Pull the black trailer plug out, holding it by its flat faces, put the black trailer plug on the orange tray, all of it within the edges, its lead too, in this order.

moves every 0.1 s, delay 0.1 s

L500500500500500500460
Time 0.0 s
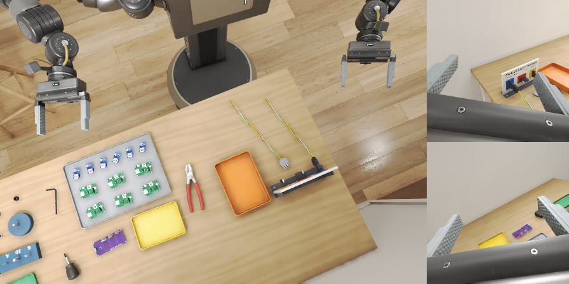C578 R408680295508507401401515493110e352678404 L614701334486507401406531516110e656733442

L498501497502499501460
L497503494504498502460
L494506488508495503460
L491511482513493504460
L488513478515491505466
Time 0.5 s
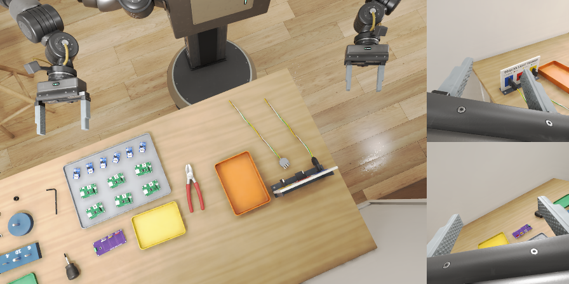C578 R408680295508507401401515493110e352678404 L612705328493520402404524512048e658726431

L488514477516491505500e497454439
L488515478517490505500e495449440
L489515479517490506500e491444448
L488517479517490506500e488439455
L488519479517490506500e484438463
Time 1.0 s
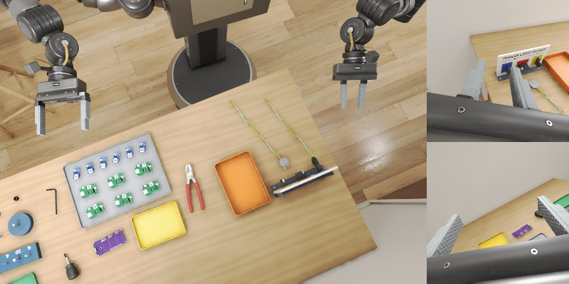C578 R408680295508507401401515493110e352678404 L605713316505546411401512500036e654701404

L488520479517490505500e479445464
L488521479517490505500e475456465
L487523479517490506500e471464465
L487524480517490506500e469469467
L486525480517490506500e468472469
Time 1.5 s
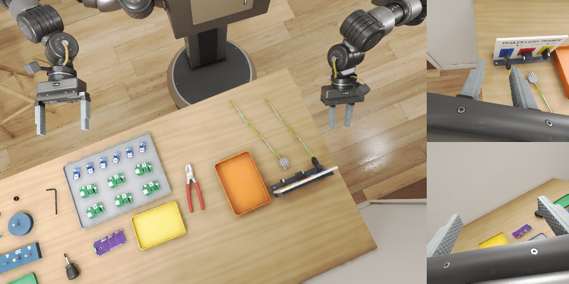C578 R408680295508507401401515493110e352678404 L600723306513568428401504486036e642679386

L486526480517490506500e466477470
L486527480517490506500e463482469
L486527480517490506500e462485471
L487530481516491506500e462489473
L490534482515491506500e462495474
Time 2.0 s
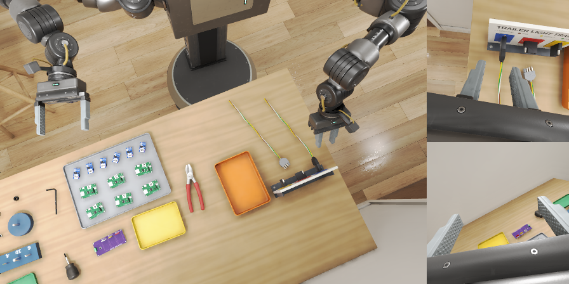C578 R408680295508507401401515493110e352678404 L592739295514589457405500468036e623670371

L495533485512492504500e467501478
L500527489509495503500e477504485
L502517495505498502500
L501507499
hold
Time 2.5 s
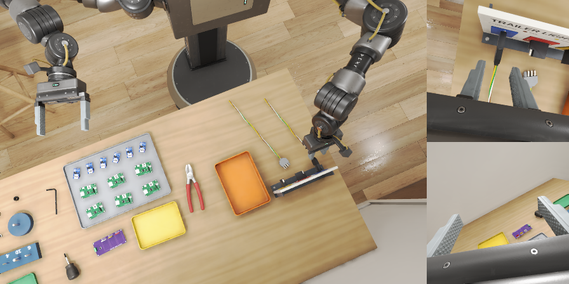C578 R408680295508507401401515493110e352678404 L592749291513594468407500462036e613671364

L500500500
hold
L501501499
L501506498
L502513496500499500488
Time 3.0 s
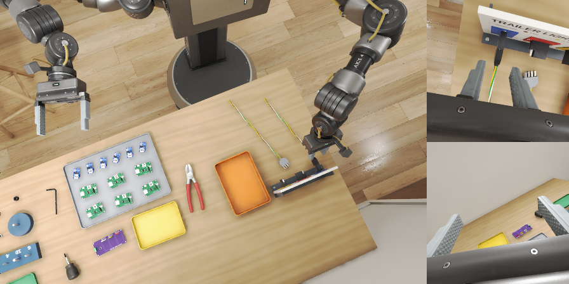C578 R408680295508507401401515493110e352678404 L592750291513594468407500462036e613672363

L503522493
L503527491500500500500
L503524492
L502517494
L502509497
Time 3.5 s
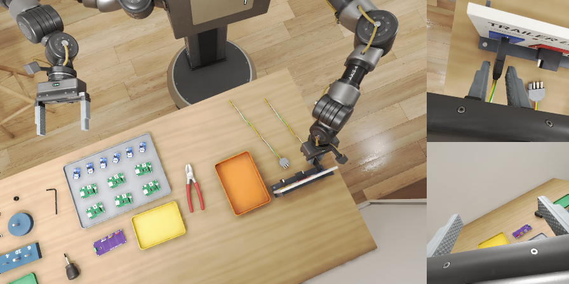C578 R408680295508507401401515493110e352678404 L593762287513594468408500462024e611679361

hold
hold
L500500500500500500476
hold
hold
hold
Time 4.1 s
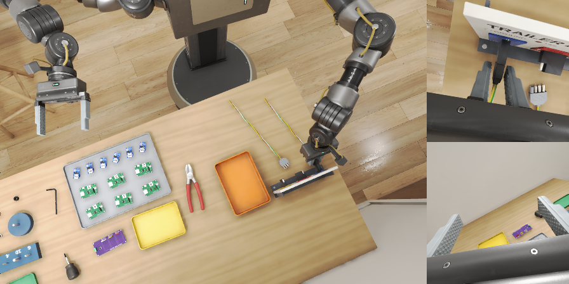C578 R408680295508507401401515493110e352678404 L594762287513594468408500462009e611680360

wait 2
L500500501
L499500502
L498500504
L497500507
L496499511
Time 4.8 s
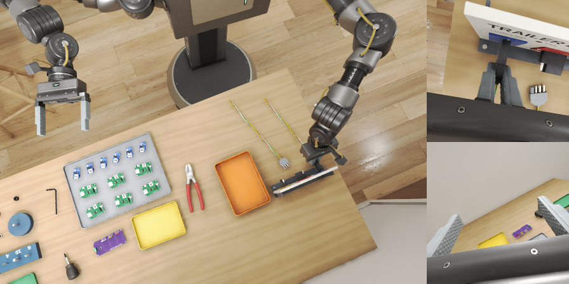C578 R408680294508507401401515493110e352678404 L594762287514593467408500462009e612680361

L494499514
L493499516
L493499516
L496499512
L497501509
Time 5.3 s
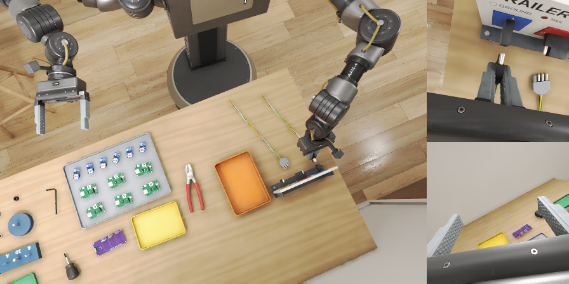C578 R408680295508507401401515493110e352678404 L591762293513594468408500462009e615679362

L496500509
L494494511499502500500
L493489512499505499500
L493485509498508498500
L493483504497511498500
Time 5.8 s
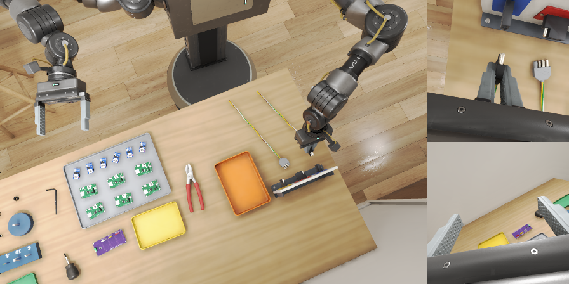C578 R408680295508507401401515493110e352678404 L588757298512593465405501469009e618676365

L493480500496515498500
L492477498496517498500e506483509
L491475498496519497500
L490475498496519497500
L490475498495519497500
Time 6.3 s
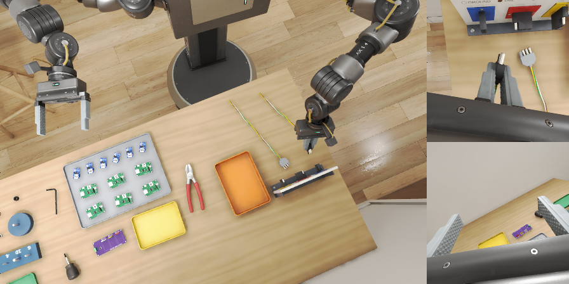C578 R408680295508507401401515493110e352678404 L583745297504589456400505500009e621669369

L491475498495519497500
L491475499495520497500
L491475499495520498500
L491475499495519497500
L490475498495519497500
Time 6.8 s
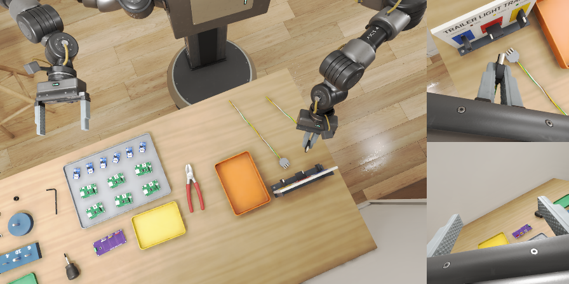C578 R408680295508507401401515493110e352678404 L579734296493586449405511530009e625663375

L490475499496519497500
L490475499496519497500
L490474499495520497500
L490475499495519498500
L491475500495519498500e503489509
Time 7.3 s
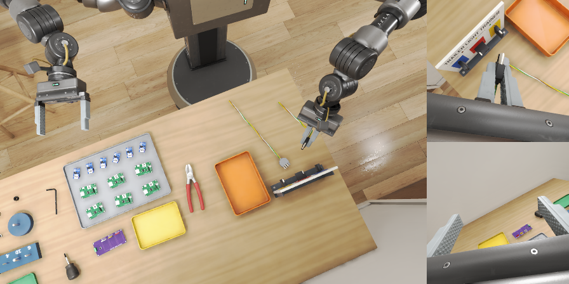C578 R408680295508507401401515493110e352678404 L574721296480582446422520559009e627659379

L489475500495519497500
L488476500495519497500
L485476499495520497500
L484477499495520497500
L482479499496519497500
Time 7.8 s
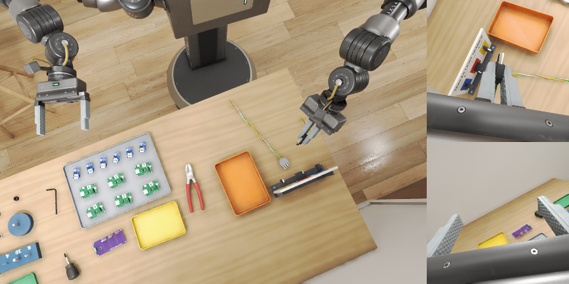C578 R408680295508507401401515493110e352678404 L567709295466579449448530580009e627653382

L479480499496519497500
L475481499495519497500
L469483498495519498500
L463485497495519498500
L455490497495518497500
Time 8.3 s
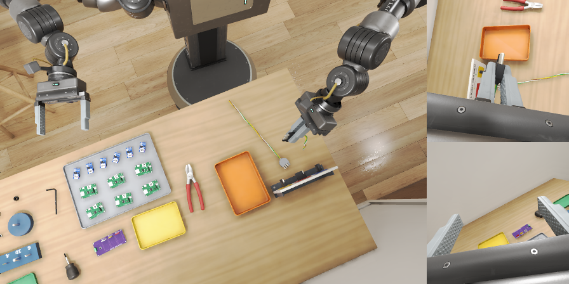C578 R408680295508507401401515493110e352678404 L551699294453577457482539590009e619650378

L447493496495517497500
L442496495496516497500
L440498495496516498500
L441499495496515498500
L442500495496515498500
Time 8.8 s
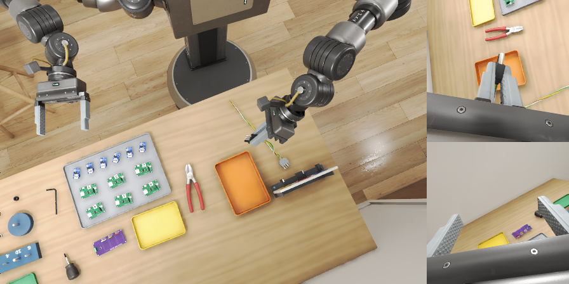C578 R408680295508507401401515493110e352678404 L521698291446577466509546588009e600648368

L442499495496515498500
L443499495496515498500
L447499496496514498500
L453499497496512498500
L462499497497510499500
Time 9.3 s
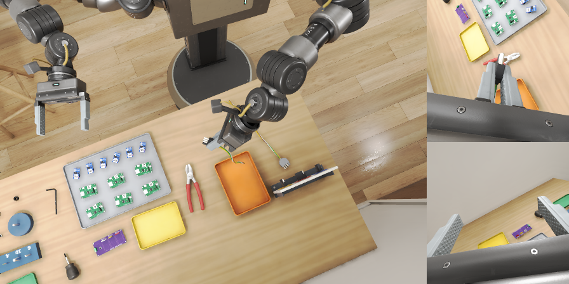C578 R408680295508507401401515493110e352678404 L494697289441577475532550580009e574649362

L471499497498508499500
L479499498498506500500
L486499499498503500500
L493500500
hold
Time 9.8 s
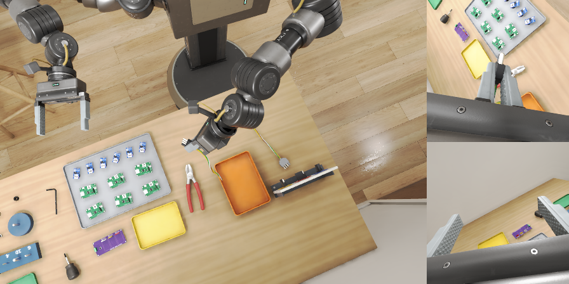C578 R408680295508507401401515493110e352678404 L486697288440577478538552576009e563650361

hold
hold
hold
hold
hold
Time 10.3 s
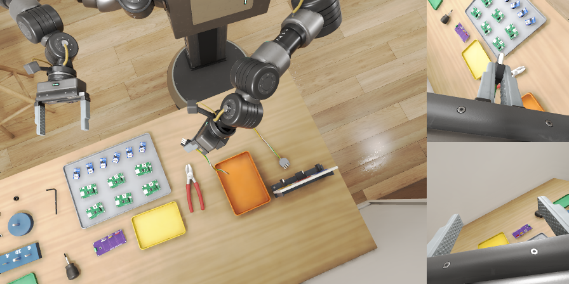C578 R408680295508507401401515493110e352678404 L486697288440577478538552576009e563650361

hold
hold
hold
hold
hold
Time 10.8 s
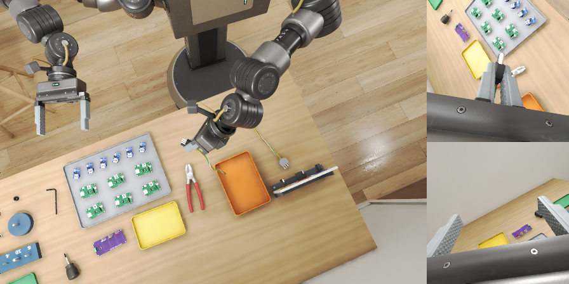C578 R408680295508507401401515493110e352678404 L486697288440577478538552576009e563650361

hold
hold
hold
hold
hold
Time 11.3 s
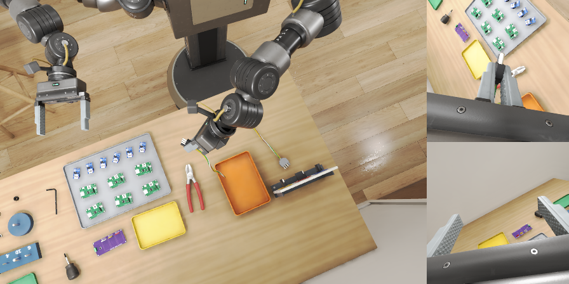C578 R408680295508507401401515493110e352678404 L486697288440577478538552576009e563650361

hold
hold
hold
hold
hold
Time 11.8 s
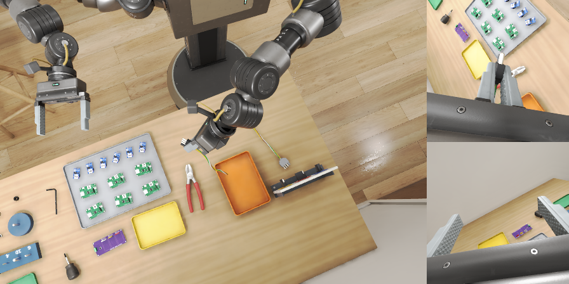C578 R408680295508507401401515493110e352678404 L486697288440577478538552576009e563650361

hold
hold
hold
L502504499
L503509498
L505517496
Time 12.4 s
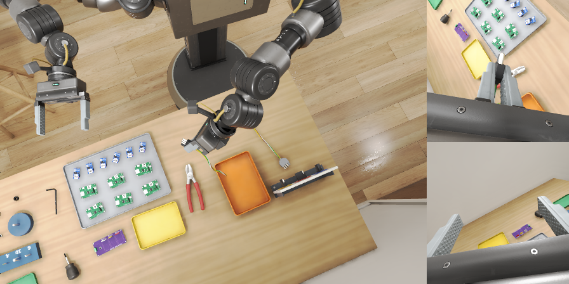C578 R408680295508507401401515493110e352678404 L486699288440577478538552576009e564651360

L508523495
L514530494501501499500
L520533492501500499500
L525537491501500499500
L528538491501500499500
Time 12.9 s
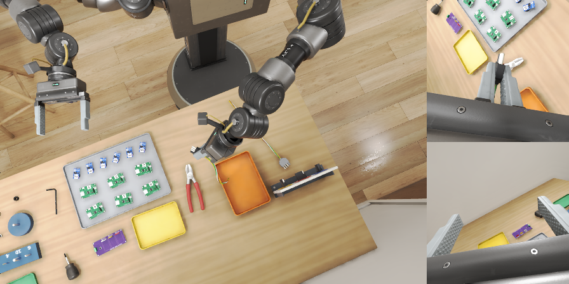C578 R408680295508507401401515493110e352678404 L494714284441578479539551577009e570659356

L529539490501499498500
L528538492501499498500
L528540495501499498500
L527540497502500499500
L525541499502500499500
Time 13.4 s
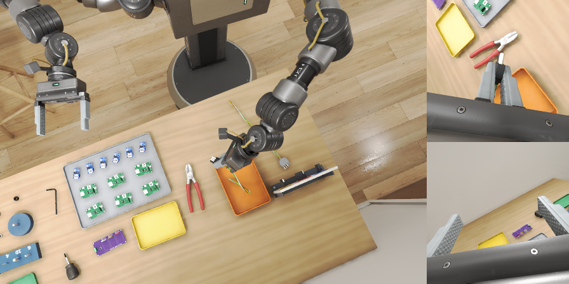C578 R408680295508507401401515493110e352678404 L510737281443580481540547578009e578669353

L523541500502499498500
L518540501501499498500
L515540500501499498500
L511538500501500498500
L508534499501500498500
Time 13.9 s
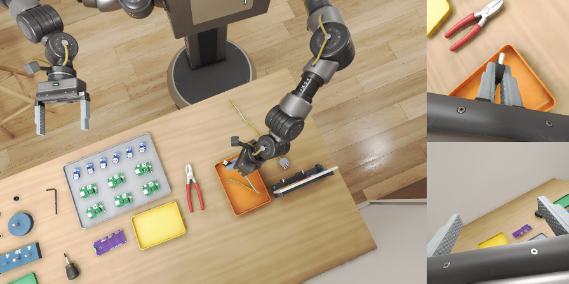C578 R408680295508507401401515493110e352678404 L517755281446582482541544580009e582680351

L504529500
L502526500
L501519500
L501514500
hold
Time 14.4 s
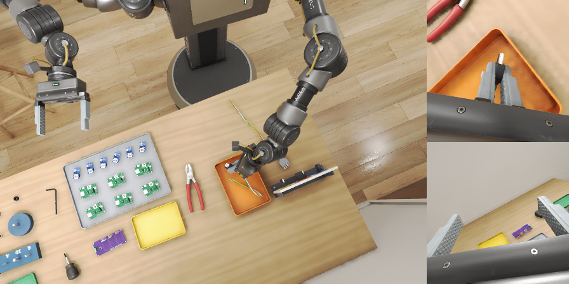C578 R408680295508507401401515493110e352678404 L519768280447583482541544580009e581688350

L500502501
hold
hold
hold
hold
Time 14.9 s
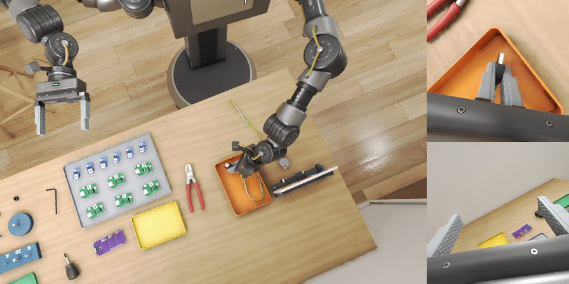C578 R408680295508507401401515493110e352678404 L519768281447583482541544580009e581688350

hold
L500500500500500500511
hold
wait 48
L502497500
L504492501
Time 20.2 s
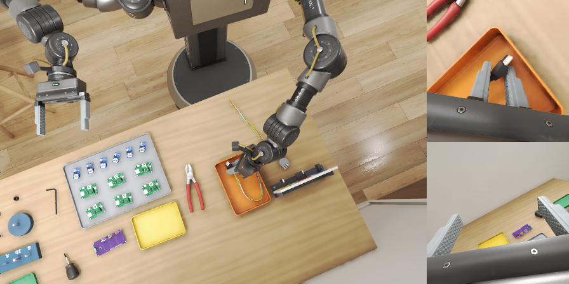C578 R408680295508507401401515493110e352678404 L519768281447583482541544580020e581688350

L506484502
L509477503
L511471504
L513468505
L513465505
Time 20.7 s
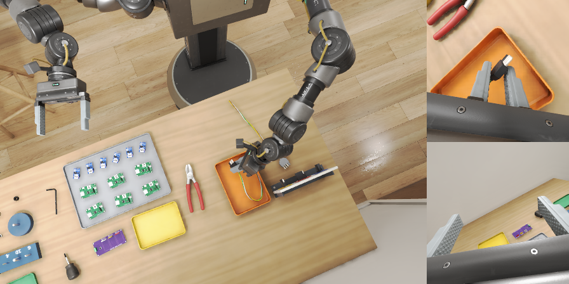C578 R408680295508507401401515493110e352678404 L523756282447583482541544580020e587679352

L514465504
L512470504
L509478503
L505487502
hold
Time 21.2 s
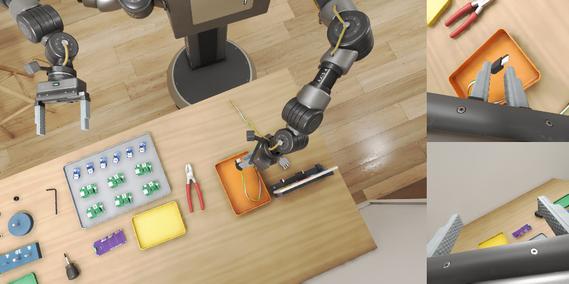C578 R408680295508507401401515493110e352678404 L528743284447583482541544580020e592670356

hold
hold
hold
hold
hold
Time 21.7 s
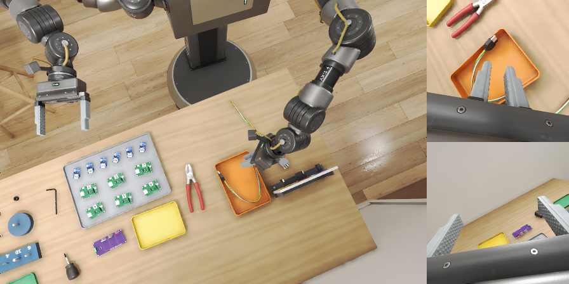C578 R408680295508507401401515493110e352678404 L529742284447583482541544580020e592670356

hold
hold
hold
hold
hold
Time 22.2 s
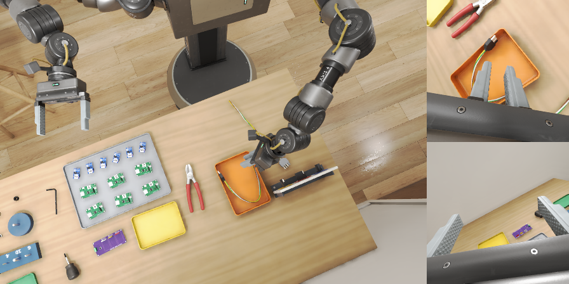C578 R408680295508507401401515493110e352678404 L529742284447583482541544580020e592670356

done
